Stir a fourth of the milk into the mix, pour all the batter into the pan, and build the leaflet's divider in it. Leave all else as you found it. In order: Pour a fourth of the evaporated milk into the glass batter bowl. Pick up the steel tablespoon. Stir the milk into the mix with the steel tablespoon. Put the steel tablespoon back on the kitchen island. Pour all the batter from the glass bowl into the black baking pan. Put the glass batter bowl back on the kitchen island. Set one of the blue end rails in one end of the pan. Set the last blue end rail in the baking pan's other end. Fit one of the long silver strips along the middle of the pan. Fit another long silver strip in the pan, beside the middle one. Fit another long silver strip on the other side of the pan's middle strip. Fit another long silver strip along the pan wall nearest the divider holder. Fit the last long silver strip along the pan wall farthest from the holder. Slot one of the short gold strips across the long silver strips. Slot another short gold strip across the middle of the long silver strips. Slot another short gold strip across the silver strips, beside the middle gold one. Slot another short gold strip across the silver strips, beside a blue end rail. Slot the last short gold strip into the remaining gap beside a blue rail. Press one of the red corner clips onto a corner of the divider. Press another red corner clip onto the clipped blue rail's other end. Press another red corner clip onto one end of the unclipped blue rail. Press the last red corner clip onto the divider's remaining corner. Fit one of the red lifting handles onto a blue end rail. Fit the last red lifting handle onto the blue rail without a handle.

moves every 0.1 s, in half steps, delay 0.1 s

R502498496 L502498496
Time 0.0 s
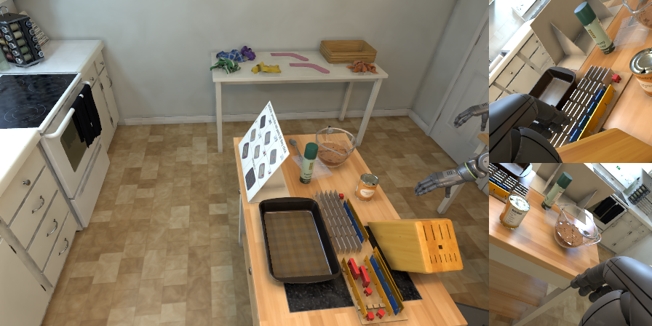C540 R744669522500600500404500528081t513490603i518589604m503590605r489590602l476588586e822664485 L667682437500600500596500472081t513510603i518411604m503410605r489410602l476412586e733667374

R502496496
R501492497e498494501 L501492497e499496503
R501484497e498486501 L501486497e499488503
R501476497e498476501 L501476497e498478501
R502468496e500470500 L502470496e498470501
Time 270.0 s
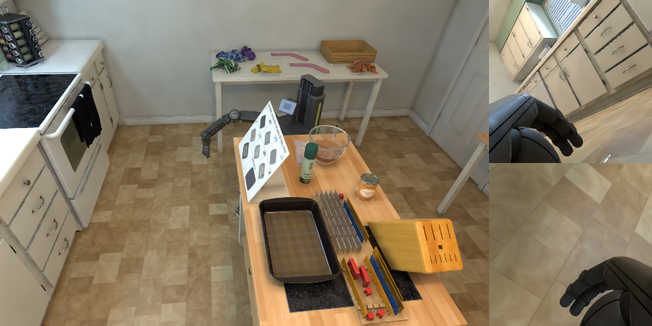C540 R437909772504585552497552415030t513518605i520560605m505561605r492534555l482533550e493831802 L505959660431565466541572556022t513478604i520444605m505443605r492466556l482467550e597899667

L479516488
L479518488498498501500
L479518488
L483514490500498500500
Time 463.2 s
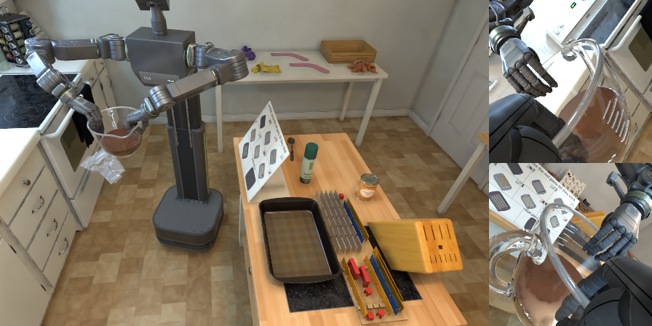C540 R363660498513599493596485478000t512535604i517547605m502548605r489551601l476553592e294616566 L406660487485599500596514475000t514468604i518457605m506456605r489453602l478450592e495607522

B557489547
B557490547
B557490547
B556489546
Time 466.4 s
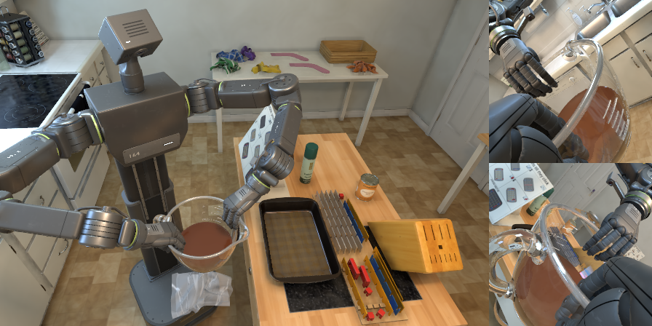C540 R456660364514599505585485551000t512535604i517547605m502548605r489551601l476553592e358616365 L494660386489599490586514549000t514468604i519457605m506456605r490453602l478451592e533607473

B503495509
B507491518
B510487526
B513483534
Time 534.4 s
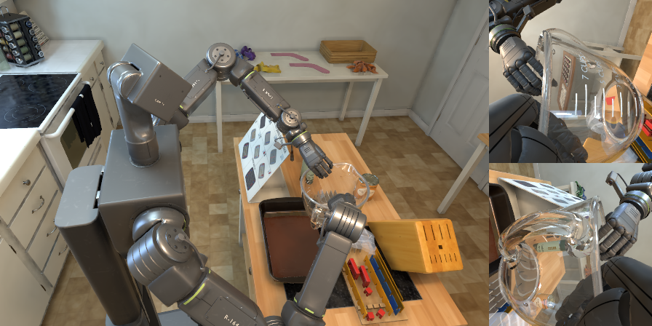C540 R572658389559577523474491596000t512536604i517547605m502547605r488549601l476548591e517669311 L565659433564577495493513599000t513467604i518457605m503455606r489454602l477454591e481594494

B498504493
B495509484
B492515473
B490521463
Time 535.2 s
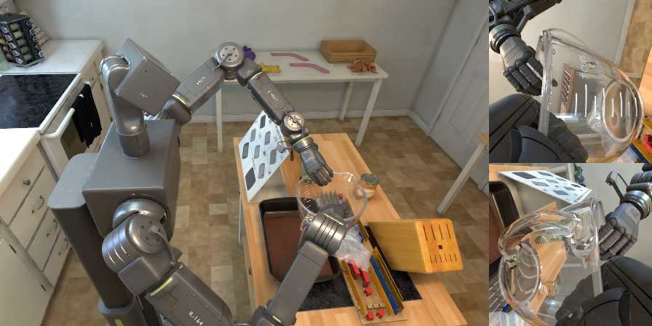C540 R563658378562577513490491599000t512536604i517547605m502547605r488549601l476548591e496669310 L563659422562577485508513599000t513467604i518457605m503455606r489454602l477454591e489594497

B482541426
B481543423
B480545421
B480546420
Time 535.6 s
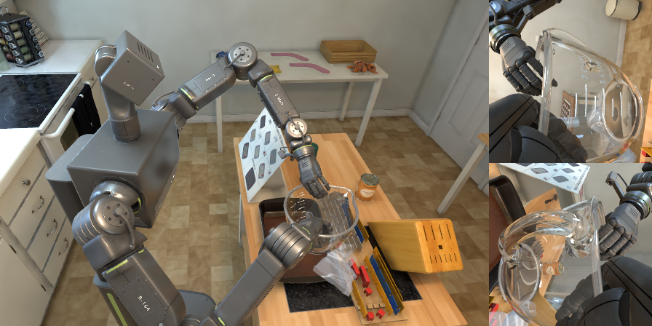C540 R547658365564577500511491599000t512536604i517547605m502547605r488549601l476548591e468669313 L557659409558577472530513595000t513467604i518457605m504455605r489454602l477454591e501594497

B480545420
B480544422
B481542426
Rr501494497l499498500 B482539431
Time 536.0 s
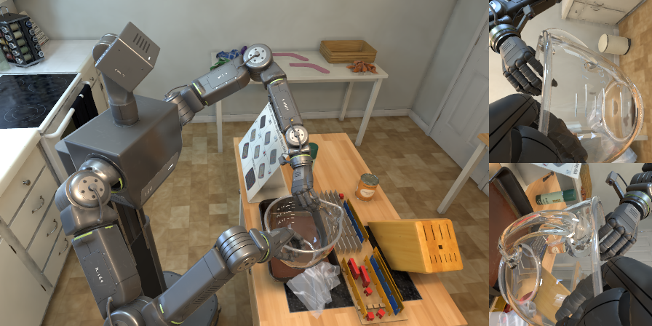C540 R528658356562577485534491594000t512536604i517547605m502547605r488549601l476548591e438669325 L548659396549577459551513585000t513467604i518457605m504455605r489454602l477454591e514594495

B484535437
B485531444
B487526452
B490521461
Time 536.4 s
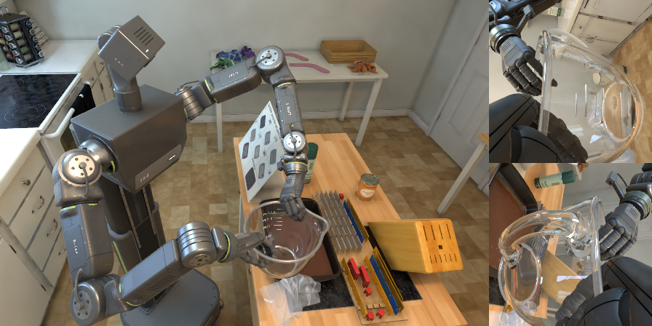C540 R511658353558577473552491585000t512536604i517547605m502547605r488548601l476548591e417669338 L538659388540577450567513573000t513467604i518457605m504455605r489454602l477454591e524594491

B493516471
B495511482
B497505492
B497502497
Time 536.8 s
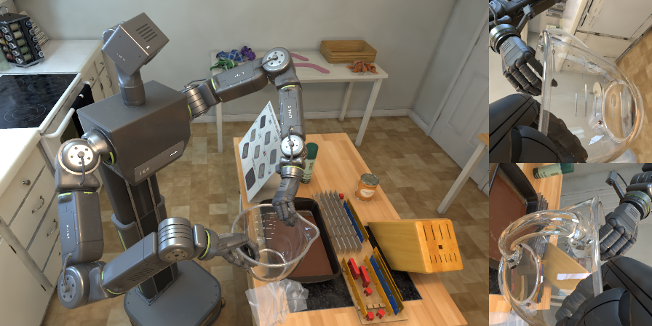C540 R503658352555577468559491580000t512536604i517547605m502547605r488548601l476548591e408669346 L533659385535577447573513567000t513467604i518457605m504455605r489454602l477454591e529594488

B494503496
B488506492
B482509489
B477512486
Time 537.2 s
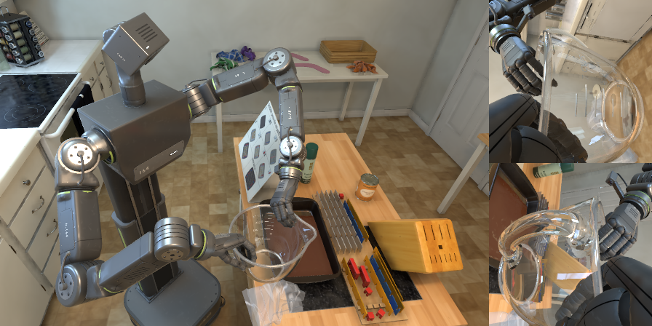C540 R500659352554577467561491579000t512536604i517547605m502547605r488548601l476548591e404669350 L531660384535577446574513566000t513467604i518457605m504455605r489454602l477454591e528594490

B473515482
B468518479
Rt500534478r501495498l500497499 B464520476
B460522473
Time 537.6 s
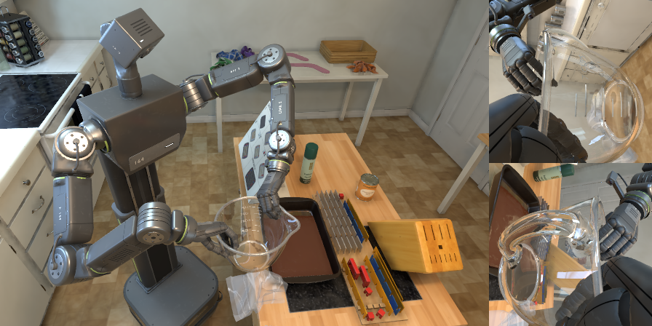C540 R489658361553577464565491576000t512536604i517547605m502547605r488548601l476548591e394669362 L522659392532577444577513562000t513467604i518457605m504455605r489454602l477454591e525594496

B456525471
B452527468
B449529466
B446531464
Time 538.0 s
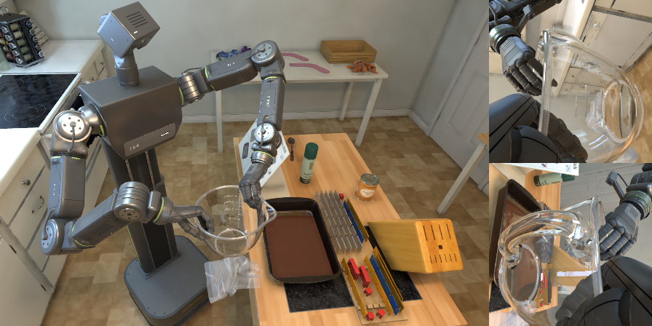C540 R473659374549577460571491570000t512536604i517547605m502547605r488549601l476548591e378669384 L508660402527577442583513555000t513467604i518457605m504455605r489454602l477454591e520594506

B443533462
B440534461
B439535460
B438536458
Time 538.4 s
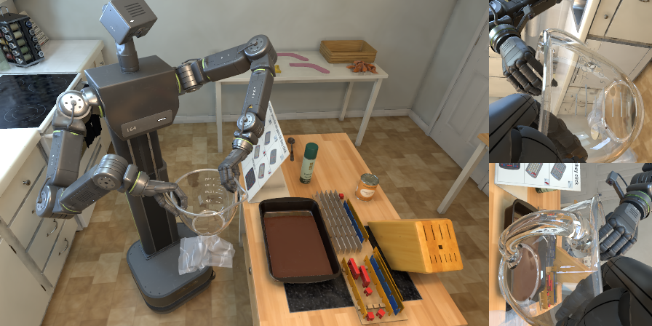C540 R454659395544577455578491561000t512536604i517547605m502547605r488549601l476548591e361669415 L492659418520577439588513545000t513467604i518457605m504455605r489454602l477454591e515594520

B437536457
B436537457
B435537457
B436537457
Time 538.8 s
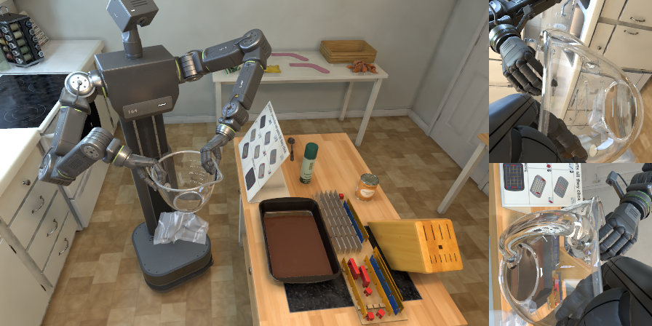C540 R435658420538577449586491551000t512536604i517547605m502547605r488549601l476548591e345669452 L475659438512577437593513534000t513467604i518457605m504455605r489454602l477454591e512594536

B437537458
B437536459
B438535459
B441534460
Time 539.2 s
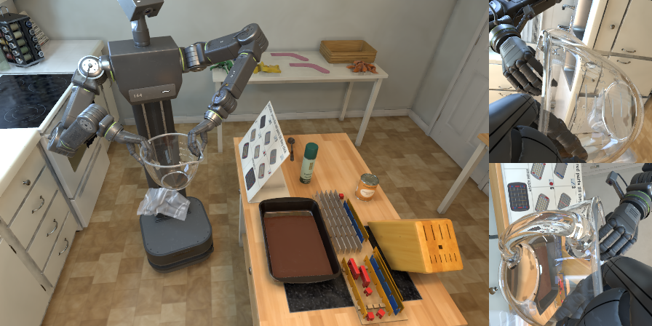C540 R420658448531577445591491540000t512536604i517547605m502547605r488549601l476548591e335669491 L462659461504577436597513521000t513467604i518457605m504455605r489454602l477454591e511594553

B443533462
R499496501 B445531464
B448529466
B452527468
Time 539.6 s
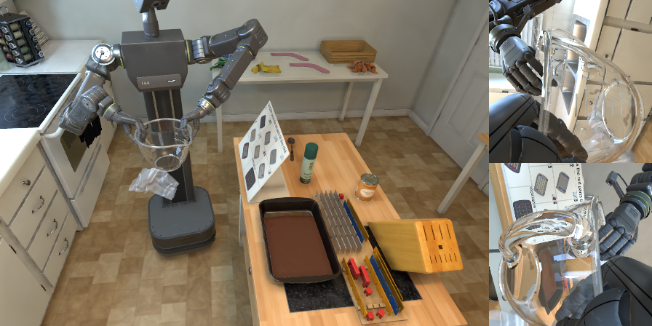C540 R409658474525577441595491529000t512536604i517547605m502547605r488549601l476548591e329669527 L453659482497577436599513510000t513467604i518457605m504455605r489454602l477454591e511594568

B456525470
B459523473
B463521476
B468518479
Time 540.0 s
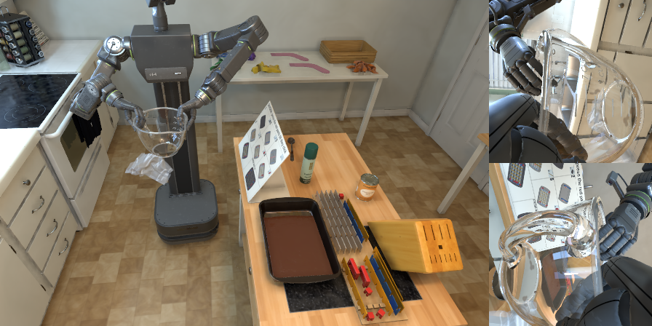C540 R402658495519577439598491520000t512536604i517547605m502547605r488549601l476548591e328669555 L447659500491577437599513501000t513467604i518457605m504455605r489454602l477454591e513594580

B473515482
B477512485
B482510488
B487507491
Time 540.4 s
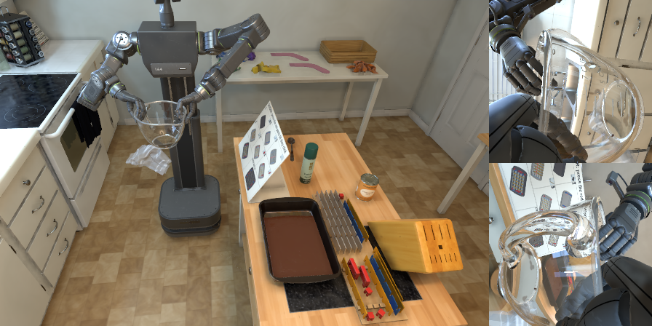C540 R400658509516577438599491514000t512536604i517547605m502547605r488549601l476548591e329669573 L445659511487577437599513496000t513467604i518457605m504455605r489454602l477454591e515594587

B492504495
hold
B498502498
B496506496
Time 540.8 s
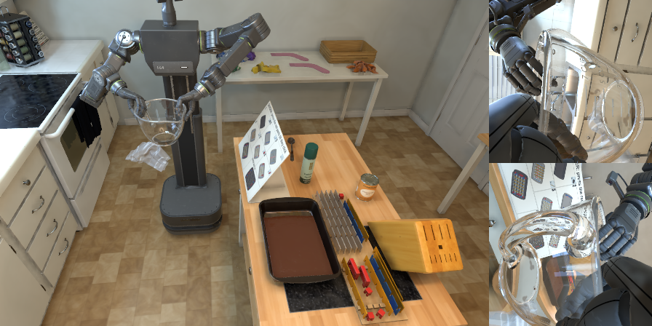C540 R399658513515577438599491513000t512536604i517547605m502547605r488549601l476548591e329669578 L444659514486577437599513494000t513467604i518457605m504455605r489454602l477454591e516594589

B492510494
B489513492
Lt505465478i498521489m501514492l500502500 B486516490
B483520487
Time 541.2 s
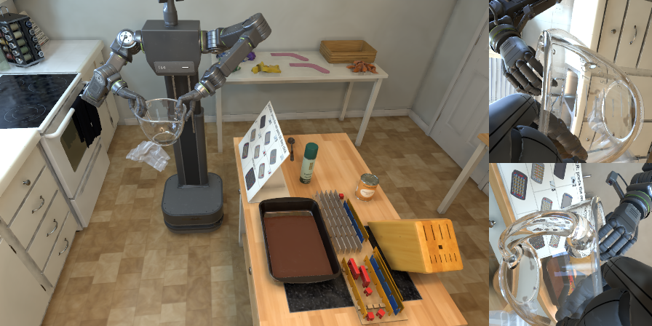C540 R399659516514577438599491511000t512536604i517547605m502547605r488549601l476548591e331669583 L444660516485577438599513492000t513467604i518457605m504455605r489454602l477454591e518594591

B480523485
Lm502513493 B477526483
B474530481
B472533478
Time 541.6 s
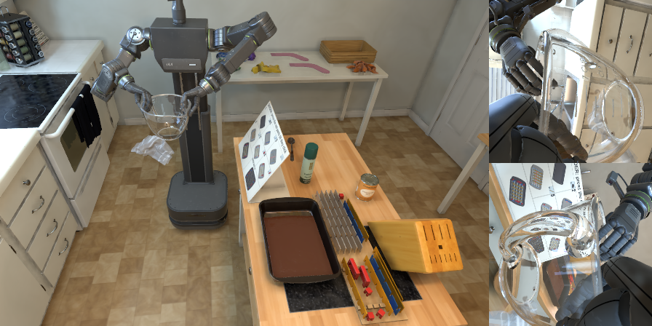C540 R403659526511577437599491507000t512536604i517547605m502547605r488549601l476548591e337669596 L447659525482577438598513488000t513467604i518457605m502455606r489454602l477454591e524594596

Lm504511494 B470536477
B467539475
Lt504465478m503512493l499502500 B465541473
Lm499516490 B463544472
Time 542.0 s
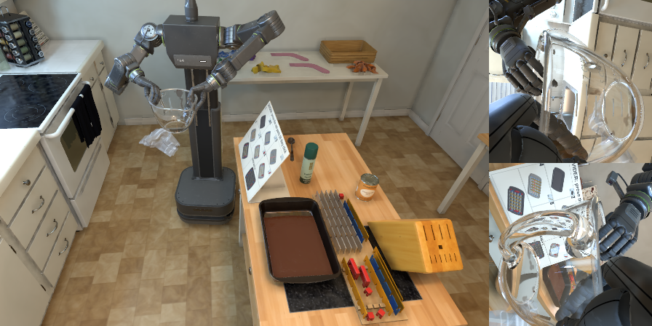C540 R409659541507577437600491500000t512536604i517547605m502547605r488549601l476548591e348669615 L453659537478577440597513481000t514467604i518457605m506455606r489454602l477455591e535594602

B462546471
Lm503511494l499503499 B460548469
B458550467
Lm502512493 B456553466
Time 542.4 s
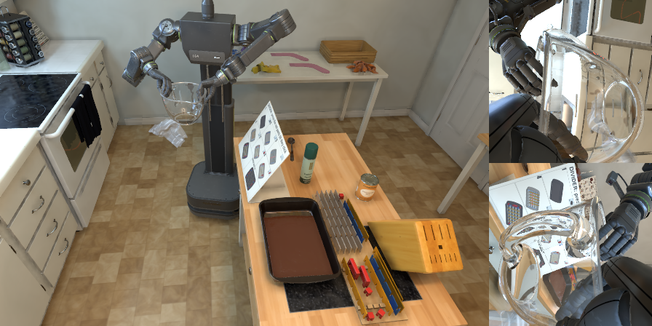C540 R417659560501577436599491491000t512536604i517547605m502547605r488549601l476548591e364669639 L461659551473577442595513472000t513468604i518457605m502456605r489454602l477455592e548594609

Lm500515491 B455554466
B454555465
Lm502512493l500503499 B454556464
B453557464
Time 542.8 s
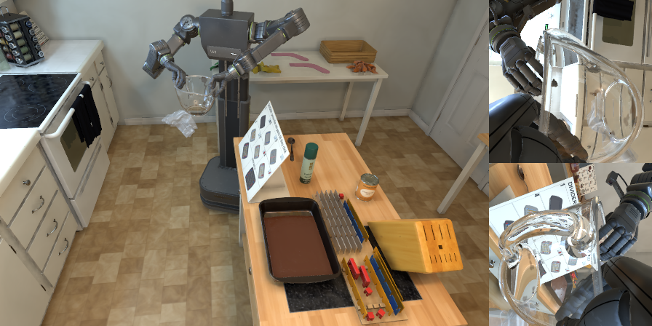C540 R430658581494577437598491481000t512536604i517547605m502547605r488549601l476548591e385669665 L473659568467577445592513463000t513468604i518457605m503456605r489454602l476455592e565594616

B452558463
B452558463
Lm503511494 B452558463
B452558463
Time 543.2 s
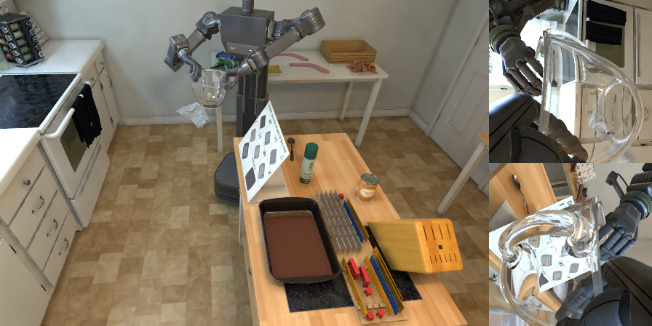C540 R446659601487577438595491470000t512536604i517547605m502547605r488549601l476548591e410669689 L487659583461577449587513453000t513468604i518457605m501456605r489454601l476455592e584594621

B452559463
B453558463
B453557463
B454556464
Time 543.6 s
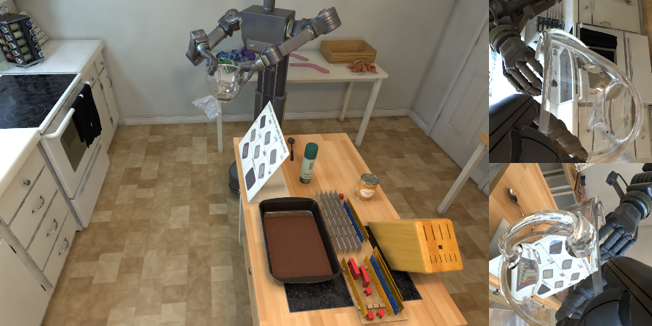C540 R464658620481577439591491460000t512536604i517547605m502547605r488549601l476548591e438669712 L503659598456577454581513443000t513468604i518457605m502456605r489454602l477455592e603594624

B455554465
B456553466
B457551467
B459549469
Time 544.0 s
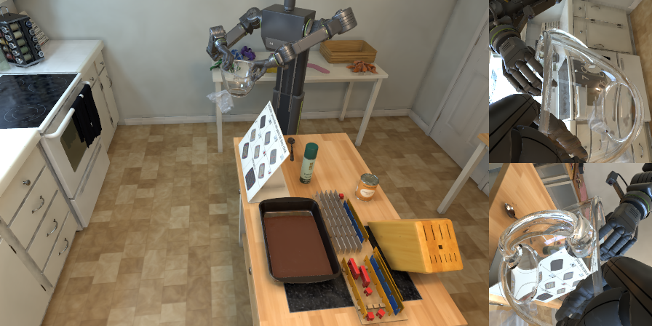C540 R483658636474577442586491450000t512536604i517547605m502547605r488549601l476548591e467669730 L519659609451577459575513435000t513468604i518457605m502456605r489454602l477455592e622594625

B460547470
B462546471
Lm503512493r500502499l499503499 B464543472
B466540474
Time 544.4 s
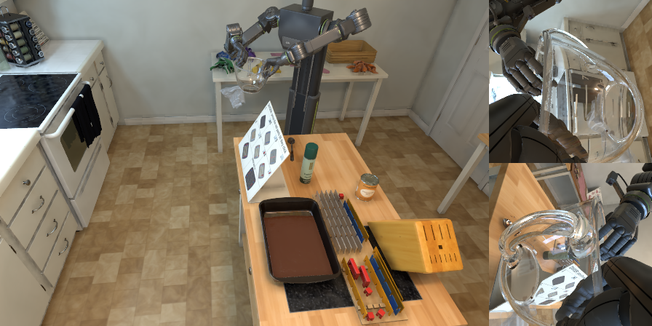C540 R501658648469577444581491442000t512536604i517547605m502547605r488549601l476548591e494669743 L534659618447577463568513428000t513468604i518457605m502456605r489454602l477455592e638594625

B469537476
B471535478
B473532480
B476528482
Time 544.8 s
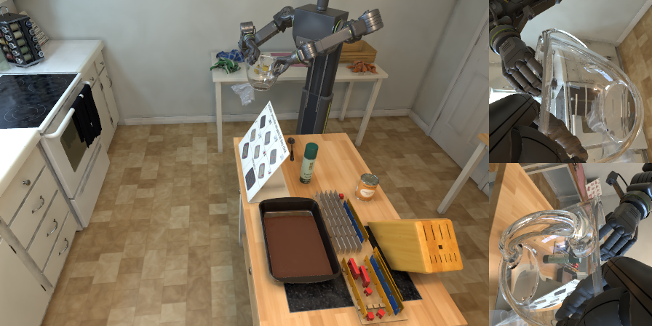C540 R516658656465577447577491437000t512536604i517547605m502547605r488549601l476548591e515669751 L547659624445577467563513423000t513468604i518457605m501456605r489454601l476455592e651594623

B479525484
B481522486
B484518488
B488514490
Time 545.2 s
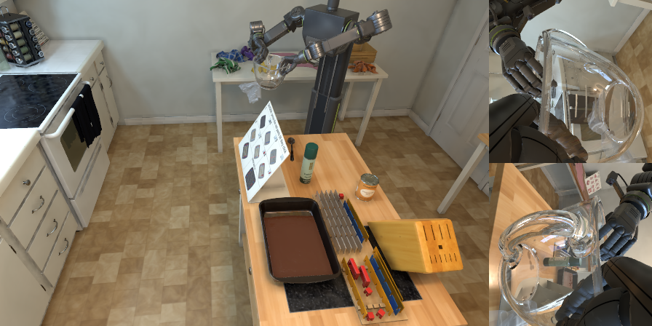C540 R526658661462577449574491433000t512536604i517547605m502547605r488549601l476548591e531669756 L556659627443577470559513420000t513468604i518457605m501456605r489454601l476455592e659594621

Lt503465478r500501500l499503499 B491511492
B493508495
hold
B499503500
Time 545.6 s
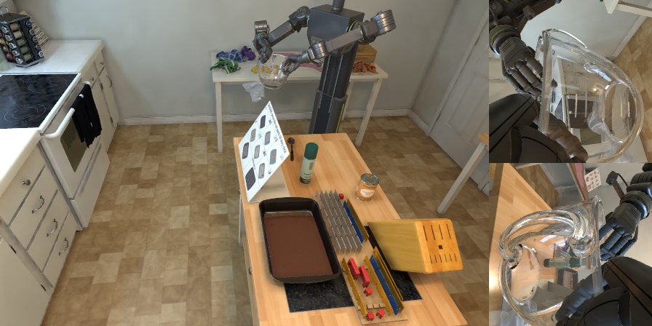C540 R531659663461577450572491431000t512536604i517547605m502547605r488549601l476548591e538669758 L560659629443577472557513419000t513468604i518457605m501456605r489454602l476455592e663594620

B499508501
B498517501
B497527502
B496536503
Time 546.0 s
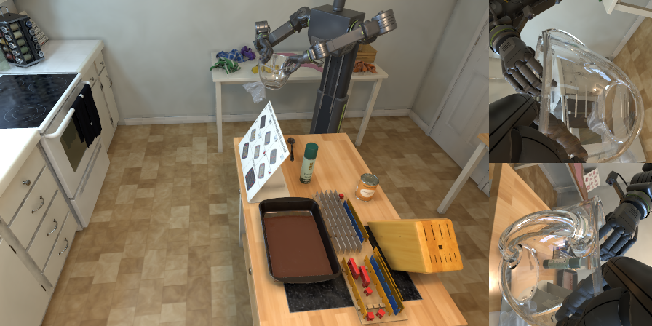C540 R532659662462577449572491431000t512536604i517547605m502547605r488549601l476548591e541669756 L561660628443577471557512419000t513468604i518457605m501456605r489454602l476455592e666594618

B495543505
B495549505
B494555505
B494559506
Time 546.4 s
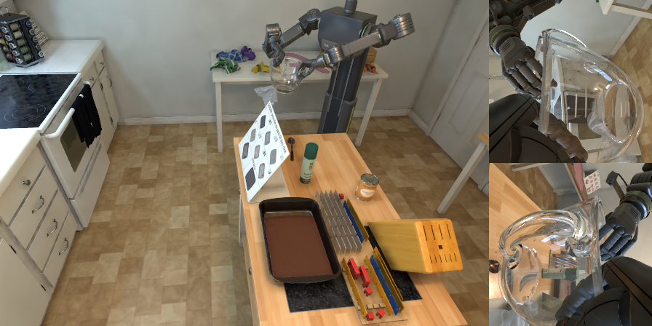C540 R549658648462577449573491432000t512536604i517547605m502547605r488549601l476548591e554669743 L578659614443577471558513420000t513468604i518457605m501456605r489454602l476455592e682594606

B493561506
B493562506
B493563506
B494561506
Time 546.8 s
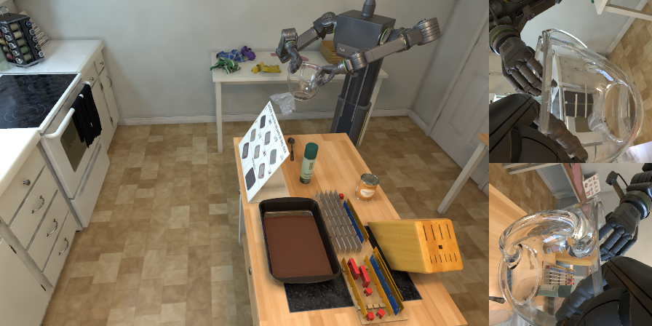C540 R570659629463577448574491433000t512536604i517547605m502547605r488549601l476548591e574669724 L600660596444577470560513421000t513468604i518457605m501456605r489454602l476455592e704594590

Lt502465478i498520488m503513493r501502500 B494558506
B494554506
B495548505
Lr500503499 B496541504
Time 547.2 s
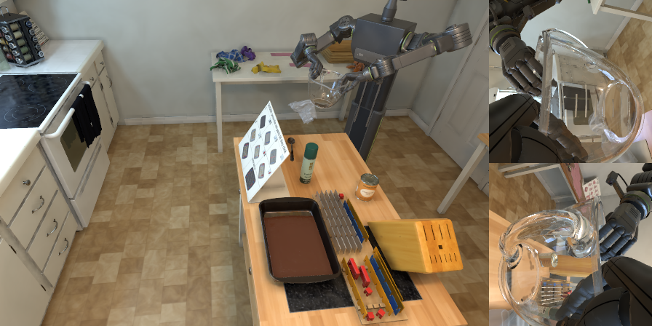C540 R592659610464577448575492435000t512536604i517547605m502547605r488549601l476548591e594669706 L622659577444577469561513422000t513468604i518457605m505456605r489454602l476455592e726594574

B496534503
B497526502
B498516502
B499507501
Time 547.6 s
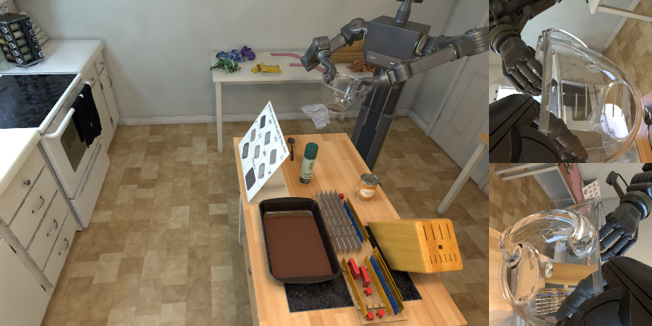C540 R605658600464577448576492435000t512536604i517547605m502547605r488549601l476548591e606669696 L636659567444577468562513422000t513468604i518457605m506456605r489454602l476455592e739594565

Li498520489r501503499l500504499
hold
hold
hold
